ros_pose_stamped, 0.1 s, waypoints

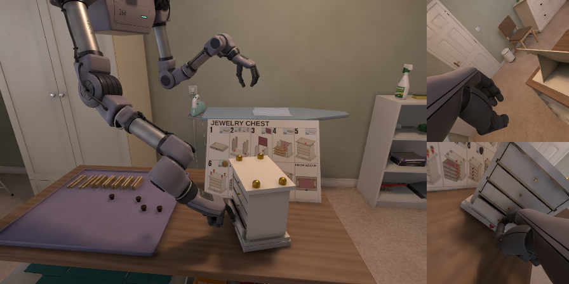R 488 -300 859, 6 4 -100, 86 50 7, 0, tips 32 78 94, 26 110 121, 5 40 64, -11 38 59, -27 36 55. L 447 300 1191, 11 7 -99, -99 8 -10, 25, tips 15 -27 124, 22 -67 125, 5 -66 125, -13 -67 122, -32 -68 110. Base. Camera 693 -829 1329, -33 88 -35, 94 34 -2
right_pose: {position: {x: 0.4884, y: -0.2997, z: 0.8586}, orientation: {x: 0.500, y: 0.865, z: 0.031, w: 0.017}}
right_gripper: {position: 0.0000}
right_thumb: {thumb_x: 0.0325, thumb_y: 0.0778, thumb_z: 0.0940}
right_index: {index_x: 0.0264, index_y: 0.1097, index_z: 0.1213}
right_middle: {middle_x: 0.0050, middle_y: 0.0400, middle_z: 0.0639}
right_ring: {ring_x: -0.0112, ring_y: 0.0375, ring_z: 0.0589}
right_little: {little_x: -0.0268, little_y: 0.0358, little_z: 0.0546}
left_pose: {position: {x: 0.4474, y: 0.2997, z: 1.1913}, orientation: {x: -0.679, y: 0.731, z: -0.012, w: 0.061}}
left_gripper: {position: 0.0247}
left_thumb: {thumb_x: 0.0154, thumb_y: -0.0269, thumb_z: 0.1242}
left_index: {index_x: 0.0222, index_y: -0.0668, index_z: 0.1252}
left_middle: {middle_x: 0.0050, middle_y: -0.0664, middle_z: 0.1252}
left_ring: {ring_x: -0.0125, ring_y: -0.0666, ring_z: 0.1219}
left_little: {little_x: -0.0324, little_y: -0.0677, little_z: 0.1097}
base: {forward: 0.0000, left: 0.0000, turn_left: 0.000}

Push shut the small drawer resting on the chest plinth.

right_pose: {position: {x: 0.5021, y: -0.2916, z: 0.8589}, orientation: {x: 0.500, y: 0.865, z: 0.030, w: 0.017}}
right_thumb: {thumb_x: 0.0324, thumb_y: 0.0778, thumb_z: 0.0939}
right_index: {index_x: 0.0263, index_y: 0.1100, index_z: 0.1217}
right_middle: {middle_x: 0.0050, middle_y: 0.0400, middle_z: 0.0648}
right_ring: {ring_x: -0.0110, ring_y: 0.0375, ring_z: 0.0590}
right_little: {little_x: -0.0264, little_y: 0.0349, little_z: 0.0553}
left_pose: {position: {x: 0.4462, y: 0.2989, z: 1.1914}, orientation: {x: -0.679, y: 0.732, z: -0.012, w: 0.055}}
left_gripper: {position: 0.0248}
left_thumb: {thumb_x: 0.0153, thumb_y: -0.0270, thumb_z: 0.1242}
left_index: {index_x: 0.0224, index_y: -0.0671, index_z: 0.1258}
left_middle: {middle_x: 0.0050, middle_y: -0.0662, middle_z: 0.1249}
left_ring: {ring_x: -0.0128, ring_y: -0.0666, ring_z: 0.1219}
left_little: {little_x: -0.0324, little_y: -0.0678, little_z: 0.1097}
base: {forward: 0.0001, left: -0.0007, turn_left: 0.000}
